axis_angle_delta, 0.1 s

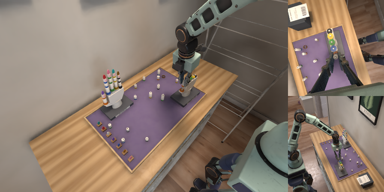R 453 -102 167, -2 -24 -97, -100 4 1, 17. Base. Camera 219 416 658, 47 -47 -75, -71 -71 0

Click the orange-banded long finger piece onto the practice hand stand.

position: 0.1 -0.2 -0.4; rotation: 0.03 -0.28 -0.96 0.4; gripper: 0.0
base: 0.0 0.0 0.0
